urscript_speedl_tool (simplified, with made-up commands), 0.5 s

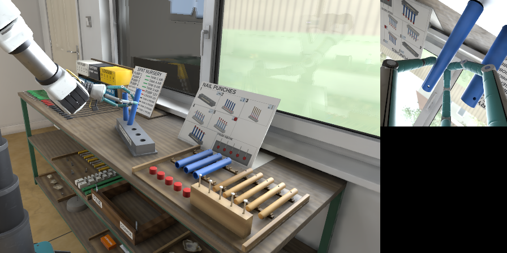R -249 347 1276, 91 30 29, -31 3 95, 17, tips 0 -22 198, 4 11 195, -4 11 195. Base. Camera 509, 1 34 94, 100 -4 0

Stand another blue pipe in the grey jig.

speedl(in_tool([0.058, -0.009, -0.043, 0.00, -0.45, 0.05]), a=5)
rq_move(213)
set_thumb([0.000, -0.002, 0.001])
set_index([0.002, 0.002, 0.002])
set_middle([-0.002, 0.002, 0.000])
set_base([0.000, 0.000, 0.000])
